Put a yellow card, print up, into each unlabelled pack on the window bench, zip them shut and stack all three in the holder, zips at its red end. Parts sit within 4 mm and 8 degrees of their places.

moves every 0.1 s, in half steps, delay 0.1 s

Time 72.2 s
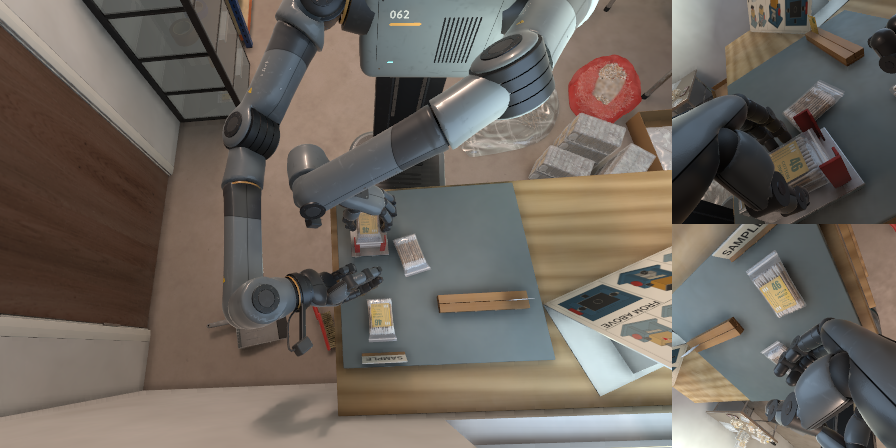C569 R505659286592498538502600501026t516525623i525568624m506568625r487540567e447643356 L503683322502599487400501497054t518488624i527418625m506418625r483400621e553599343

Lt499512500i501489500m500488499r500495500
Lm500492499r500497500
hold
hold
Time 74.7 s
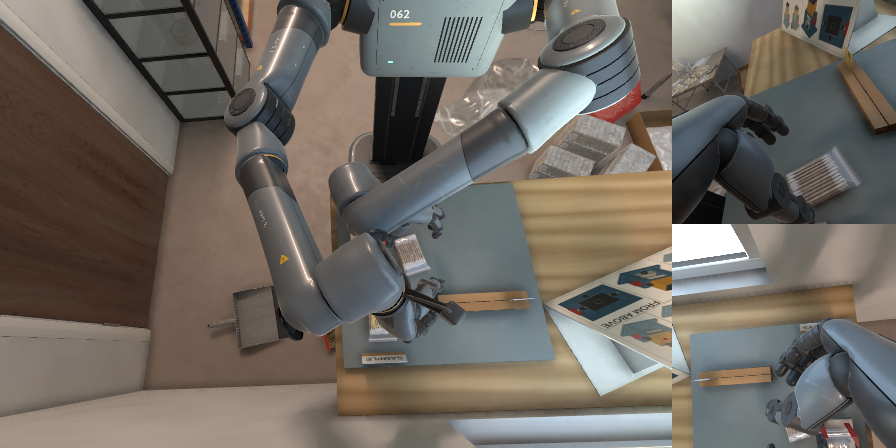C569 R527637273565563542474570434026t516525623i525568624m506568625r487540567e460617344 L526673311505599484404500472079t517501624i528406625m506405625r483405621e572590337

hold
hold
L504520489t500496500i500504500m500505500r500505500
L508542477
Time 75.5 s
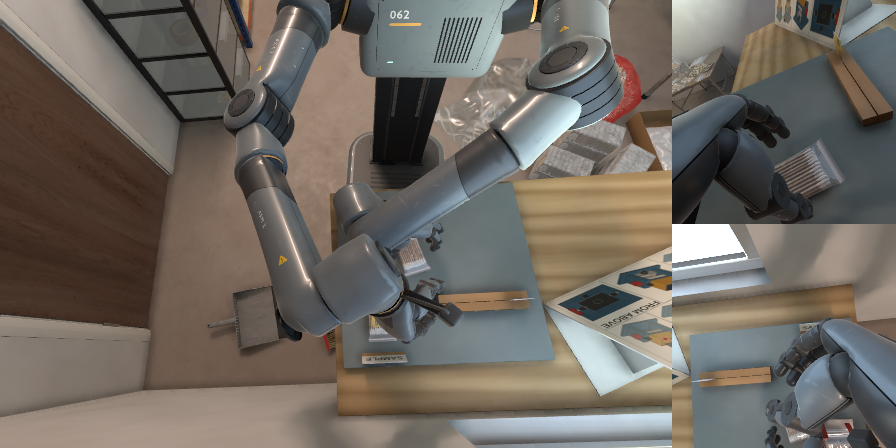C569 R526637273566563541474570434026t516525623i525568624m506568625r487540567e459617344 L527684307505599484404501472069t517496624i527411625m506411625r484411621e570597335

L500524500t500501500i500501500m500501500
Lt500494500i500505500m500503500
L500500500t500501500i500500501m500501500
Li500499500
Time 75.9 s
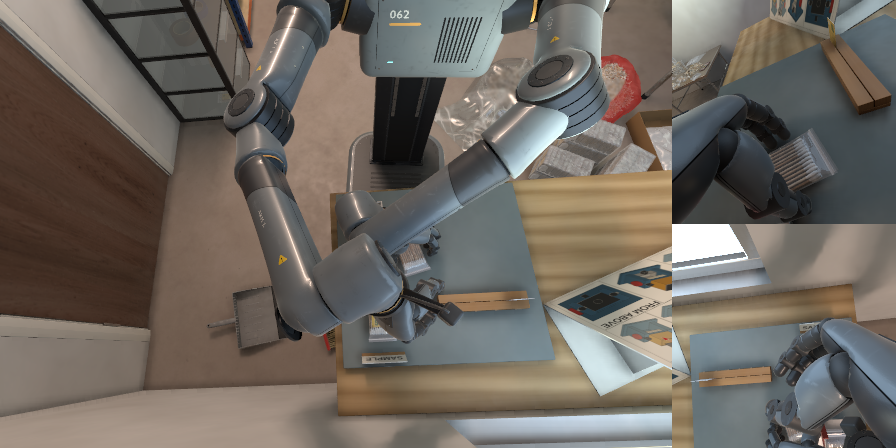C569 R526637273566563541474570434026t516525623i525568624m506568625r487540567e459617344 L527690306505598483404501473062t517492624i527415625m506414625r484413621e569601335

Lt500499500i500503500m500503500r500503500
L500500500t500496500i500503500m500505500r500505500
L500502500i500504500m500505500r500505500
Lt500496500i500505500m500505500r500505500
Lt500497500m500505500r500505500
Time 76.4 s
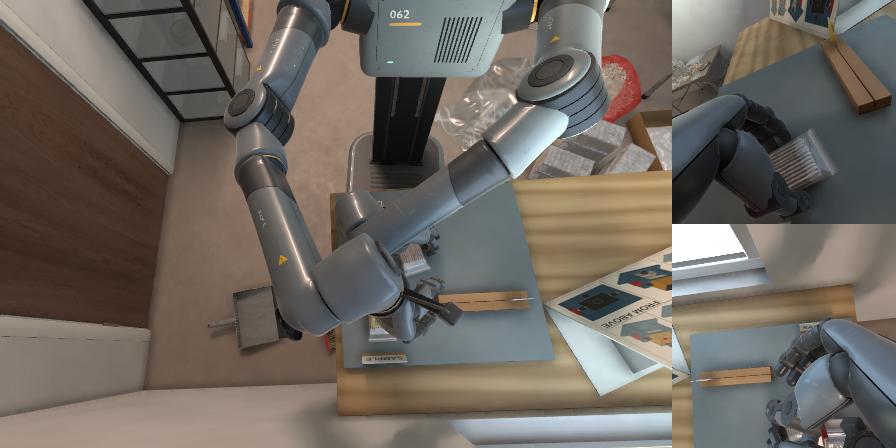C569 R527637273566563541474570434026t516525623i525568624m506568625r487540567e459617344 L527690307505598483404501473055t517490624i527417625m506418625r484416621e569601335

Lt500497500i500505500m500505500r500505500
Lt500501500i500505500m500501500r500505500
Li500501500r500505500
L498498500t500493499i500503499m500502499r501507500
L498474500t501484498i500506499m500504499
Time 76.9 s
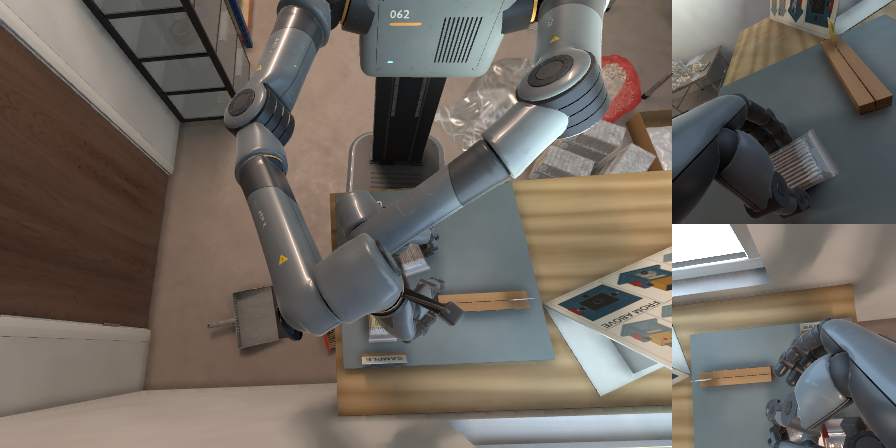C569 R527637273566563542474570434026t516525623i525568624m506568625r487540567e459617344 L527690307505598483404501473051t517490624i526422625m506422625r485421621e569601335

L500444502500504502500t501480498i499509499m500506499r500503500
L500414512496516499500
R506500503 L500396522494530499500t500480497i499511498m500507499r500503499
R523512506491496502500 L500390531492540499500
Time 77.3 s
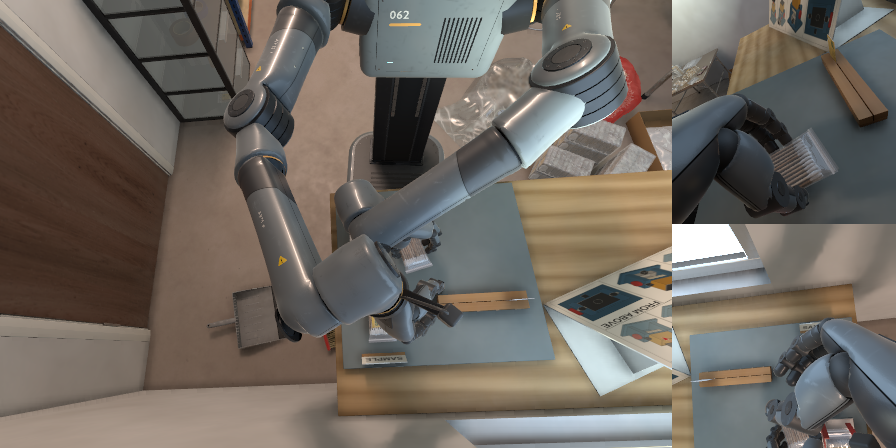C569 R526637273566563542474571434026t516525623i525568624m506568625r487540567e459617344 L527679307504598482402500478048t518487624i526422625m506423624r485423621e572593336

R548526507481492505500 L499394540490546498500e532404537
R571542511466486506500 L498408557490548498500i499510499e531410542
R591554515454480506500 L497430571490550500500
R596564518445476502500 L498492575489548502500
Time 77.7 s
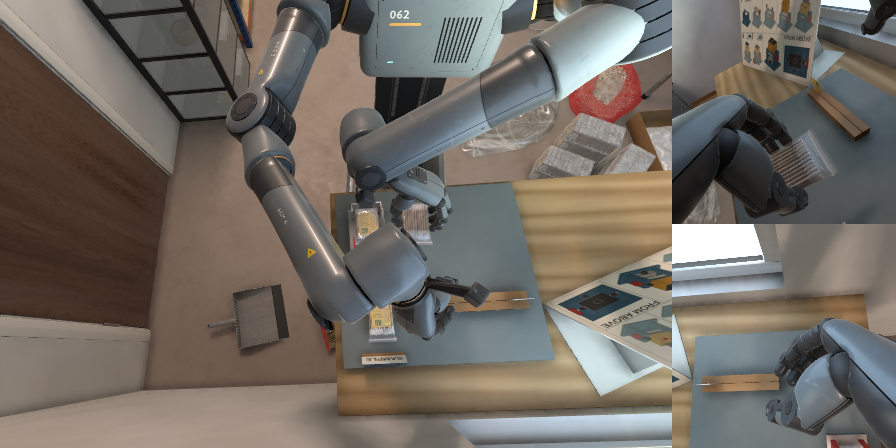C569 R536642274561570536477560423026t516525623i525568624m506568625r487540567e459620344 L526657316497597474401500511048t517487624i526423625m506423624r485423621e579573343

R594566518440474497500e490554512 L497552569491542502500
R586574516440474493500e491566517 L495574550496532501500
R579578515445476488500e495564517 L496564530498520500500
R559574513457482488500e497554516 L500538512498510500500
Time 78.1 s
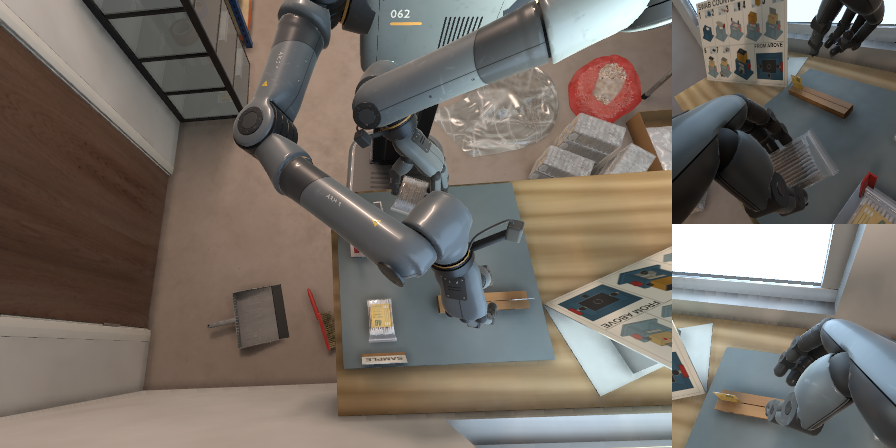C569 R558659277558581512496517402026t516525623i525568624m506568625r487540567e458634347 L525664330486594470410500543048t517487624i526423625m506423625r485423621e578570346

R539562509473490491500e499544514 L501512504
R519538506487496495500
Lt502480497
hold
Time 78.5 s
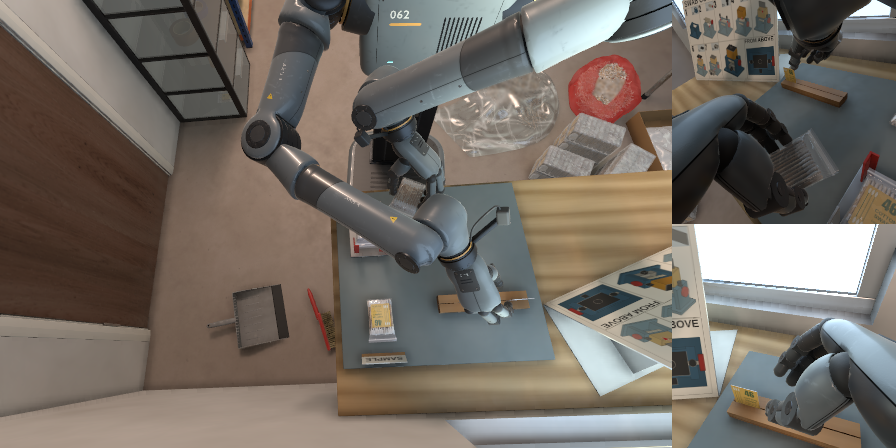C569 R565670278561579502503501400026t516525623i525568624m506568625r487540567e458640348 L525667331485594470411500546048t517487624i526423625m506423625r485423621e577571345

R498500500500500500500
R504502499t500502500i500498500m500497500
R525510497t500504500i500496500m500495500
R548518495
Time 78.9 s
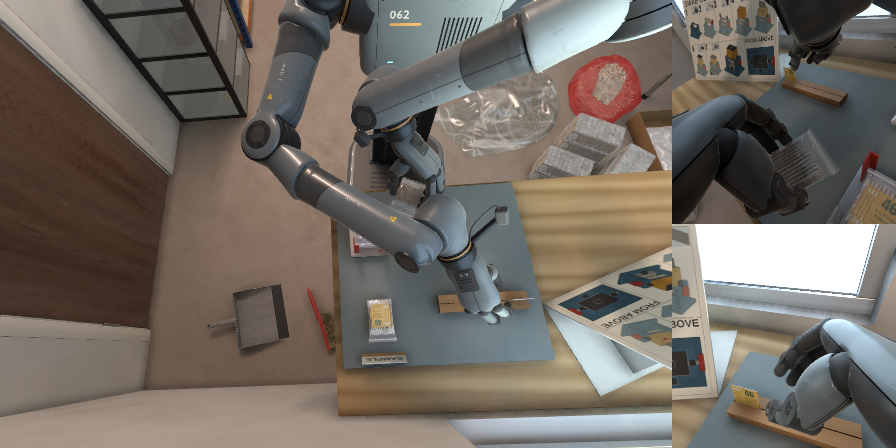C569 R565670278561579502503500400025t517526623i525568624m506567625r487540567e459640348 L525667331485594470411500546048t517487624i526423625m506423625r485423621e577571345

R560526495t500503501i500497501
R560532497t500501500i500499500m500499499
R541536500t501507498i500496499m500496498r500500498
R520534500t500501500i500499500m500500501r500500501
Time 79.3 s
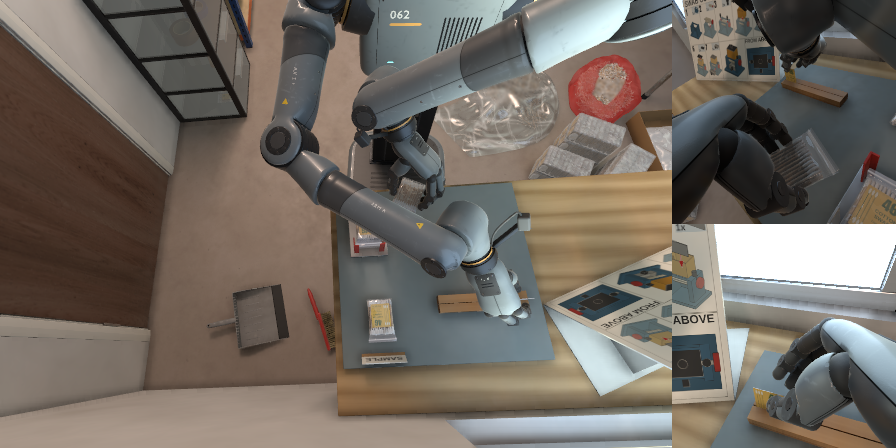C569 R578676277561579502503500400017t517530623i525564625m506563624r487540567e470642346 L525667331485594470411500546048t517487624i526423625m506423625r485423621e577571345

R506522499m500501501r500500501
Rr500500501
hold
hold
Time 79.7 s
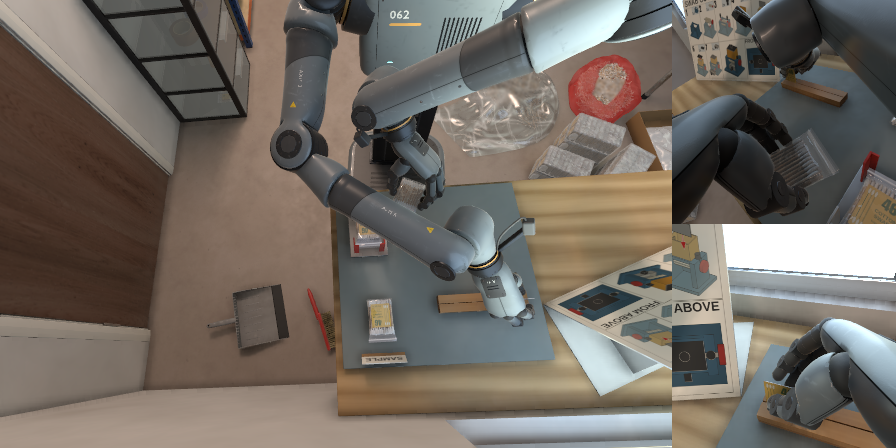C569 R579680277561579502503500400016t517530624i525563625m506563625r487540567e472643346 L525667331485594470411500546048t517487624i526423625m506423625r485423621e577571345

R500500500t500505500i499494500m500495500
L500500500
Rt500505500i499493500m500495500
Rt500505500i499493500m500494500
Rt500505500m500495500
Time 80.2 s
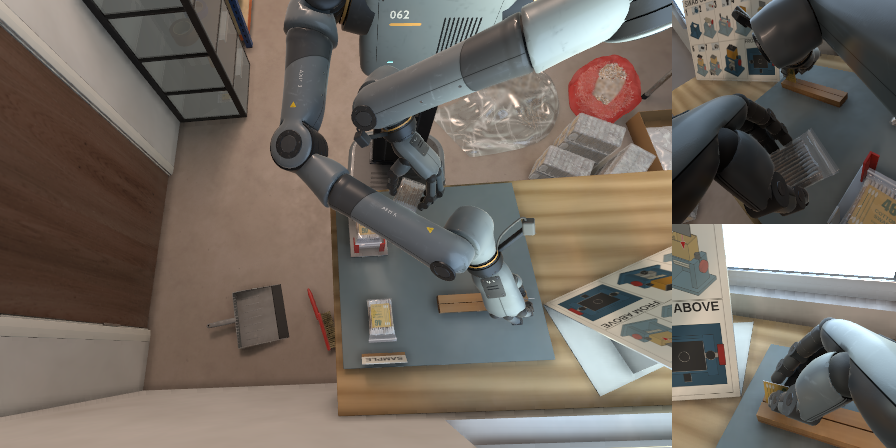C569 R579680277561579502503500400006t517535624i524557625m506558625r487540567e472643346 L525667331485594470411500546048t517487624i526423625m506423625r485423621e577571345

Rt500505500i500496499m500495500
Rt500501500i500497499m500499500
Rt501507497i499494498m500497498r500500499
Rt502514494i499491496m500494496r500500497
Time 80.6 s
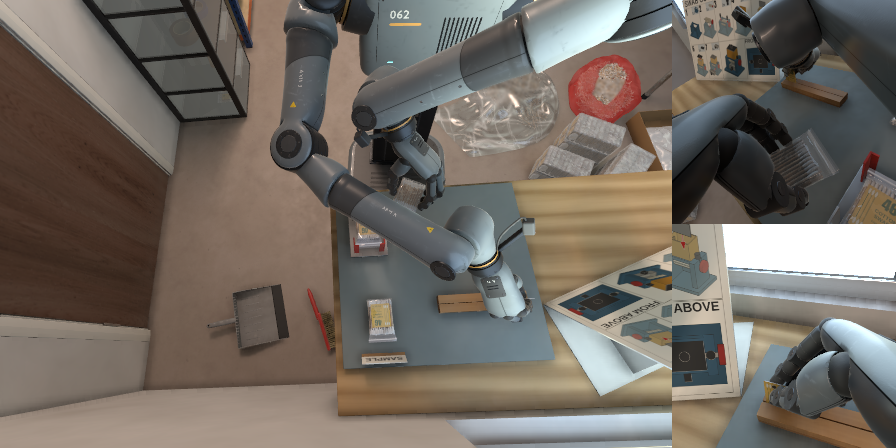C569 R579680277561579502503500400000t517538624i524553625m506553625r487540567e472643346 L525667331485594470411500546048t517487624i526423625m506423625r485423621e577571345

R500496500t502518493i499489496m500492496
R496474501m500494496r500500497
R486450501504504501500m500494497r500500497
R452442507516516503500r500500497
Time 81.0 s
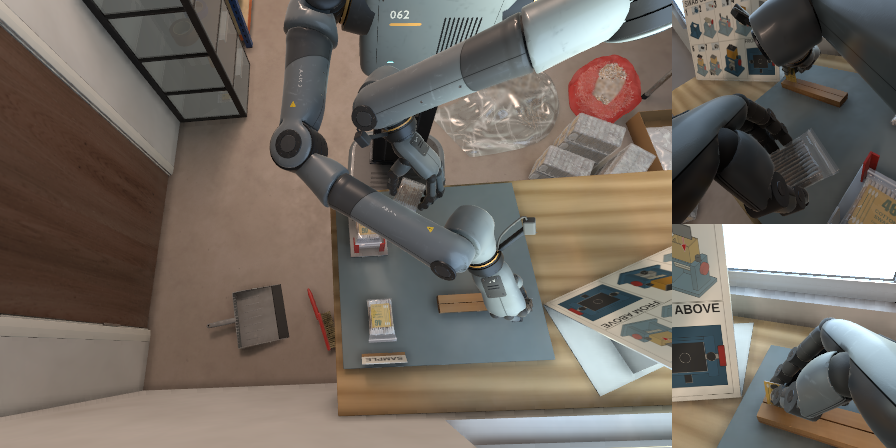C569 R579678277561579502503500400000t516540623i524551625m506551624r487540564e471642346 L525667331485594470411500546048t517487624i526423625m506423625r485423621e577571345

R417448511528528505500r500500497e451472503
R396456513538536505500e445478510
R390464514544540502500r500501497
R387472515547546497500
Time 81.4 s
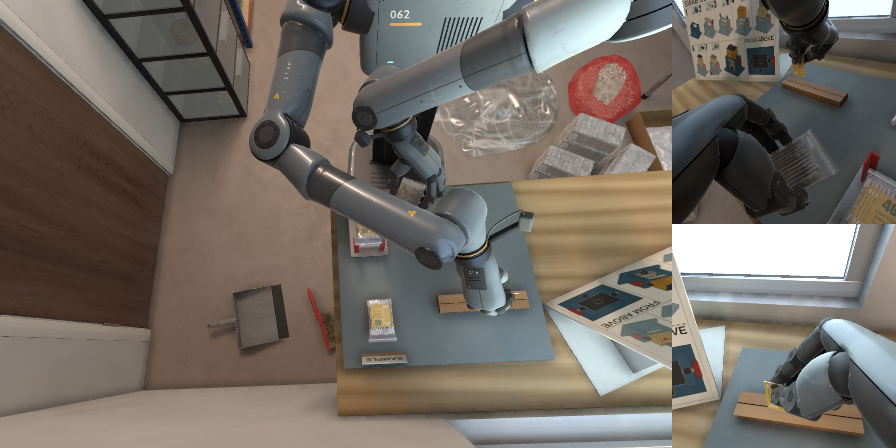C569 R561666280560580506481522404000t516540623i524551625m506552624r487541560e459635347 L525667331485594470411500546048t517487624i526423625m506423625r485423621e577570345

R387476517550550491500
R385478517552552485500r500501498
R385480517551552479500 L498498498500502500500
R384484521546552470500 L496496479498514502500
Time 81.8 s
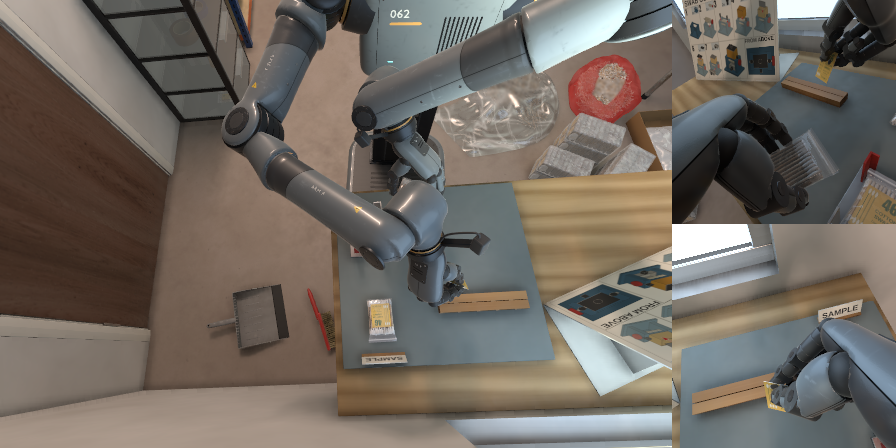C569 R540661283568572510456551426000t516540623i524551625m506552624r487542558e449633351 L525667331485594470411500546048t517487624i526423625m506423625r485423621e577570345

R384484523541550465500 L493492460495528503500
R383486525535548464500e429528572 L492488446493546505500
R385488527531546463500e434532581 L490486435490560508500
R387490530523542462500 L490488433490566510500
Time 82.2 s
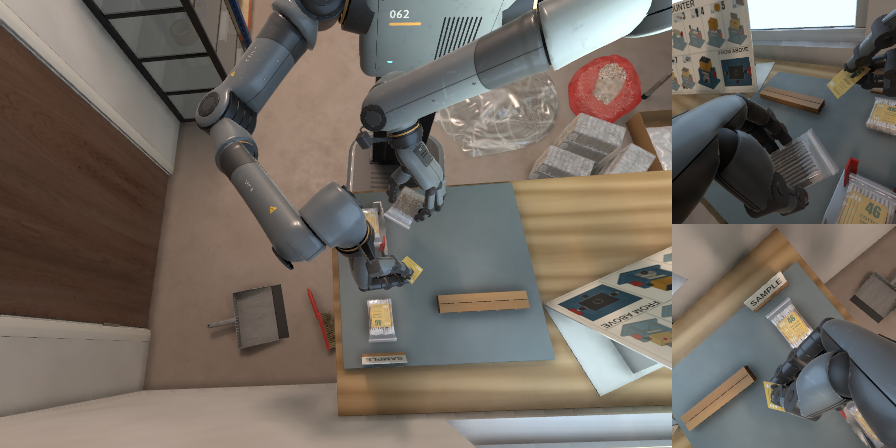C569 R515656287586552500452580464000t516540623i524551625m506552624r486542556e434637364 L523665324476593471422500563048t517487624i526423625m506423625r485423621e583569345

R396492531516536466500 L492488433492564511500
R436504535511524476500 L493488440494554509500
R480510533505514485500 L493490450495538507500
R500510520 L498494469497520506500
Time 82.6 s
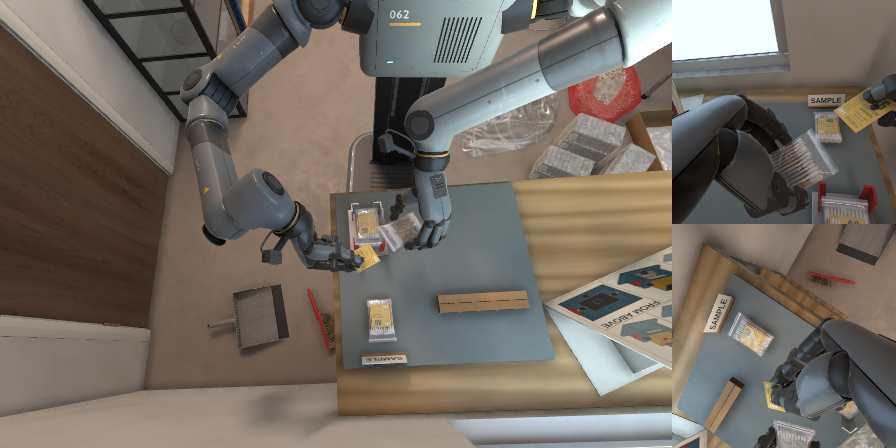C569 R496654293593531482466593487000t516540623i524551625m506552624r486542556e423642382 L520663310458589481457500590048t517487624i526423625m506423625r485423621e600568346

R501504506500502498500 L500498488
hold
L498500502500500500500
hold
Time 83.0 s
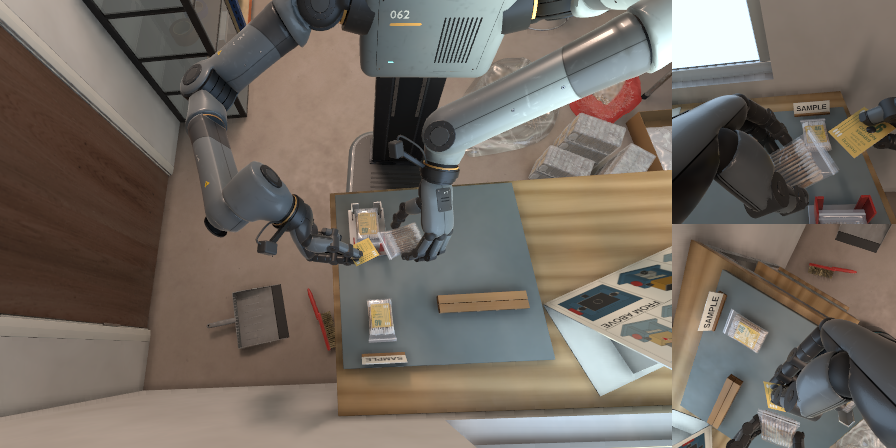C569 R496656296594528479469594488000t516540623i524551625m506552624r486542556e421643386 L520662306454587483466500594048t517487624i526423625m506423625r485423621e604569346

R502500500502500500500
R506502499504500499500
R510504500507500497500
R513506498507500497500
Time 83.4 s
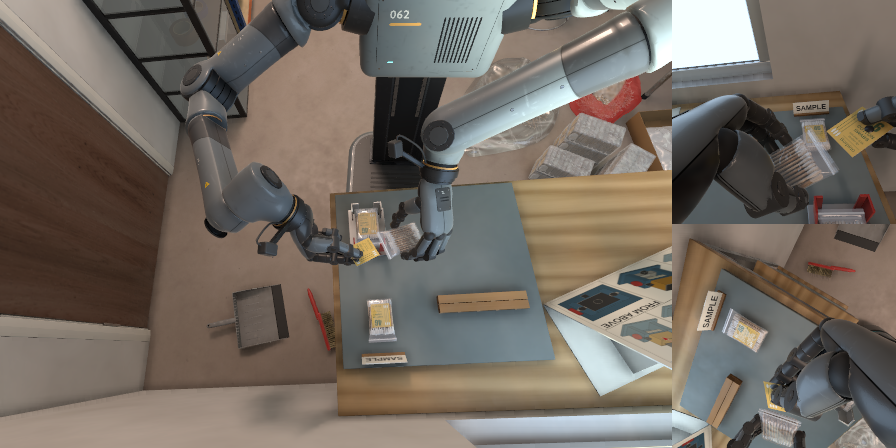C569 R496656296594528480469594489000t516540623i524551625m506552624r486542556e422643385 L520662306454587483466500594048t517487624i526423625m506423625r485423621e603569346

R513504498507500497500
hold
R502500500
hold
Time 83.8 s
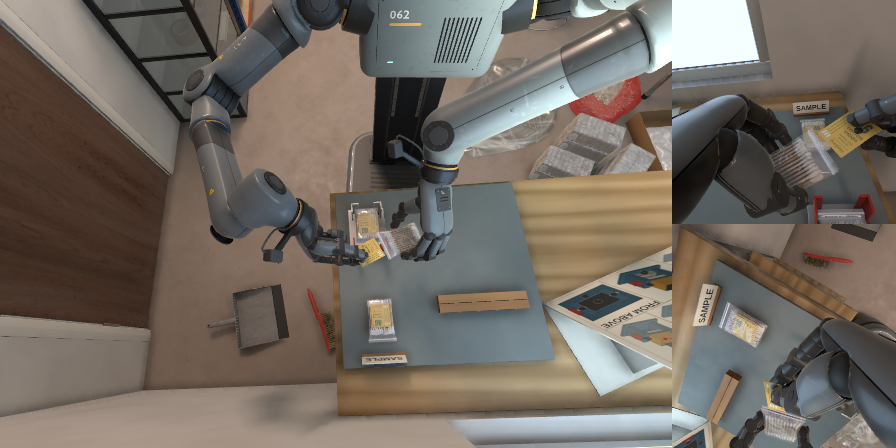C569 R498657295594527481471595494000t516540623i524551625m506552624r486542556e423644383 L520662306454587483466500594048t517487624i526423625m506423625r485423621e603569346

L500500500
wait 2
R504502503502502500500
R505502505
R507502505
